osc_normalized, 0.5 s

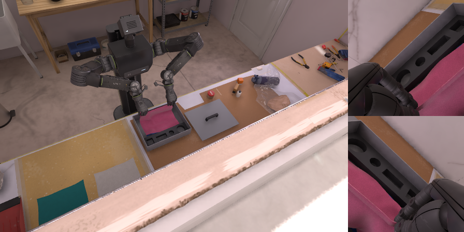R 474 -98 127, 0 4 -100, 100 2 0, 0, tips 13 35 105, 18 42 106, 2 39 106, -11 38 102, -24 40 92. L 481 78 128, 0 -3 -100, -100 9 0, 0, tips 13 -30 106, 18 -41 105, 4 -39 106, -11 -38 102, -24 -40 92. Base. Camera 1202 -383 1248, -46 33 -83, 49 87 7

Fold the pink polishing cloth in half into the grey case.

[0.036, -0.002, -0.014, 0.000, 0.000, 0.000, 1.00, 0.000, 0.000, 0.000, 0.000, 0.000, 0.000, 0.000, 0.000, 0.000, 0.000, 0.000, 0.000, 0.000, 0.000, 0.000, 0.036, -0.002, -0.008, 0.000, 0.000, 0.000, 0.99, 0.000, 0.000, 0.000, 0.000, 0.000, 0.000, 0.000, 0.000, 0.000, 0.000, 0.000, 0.000, 0.000, 0.000, 0.000, 0.000, 0.000, 0.000]
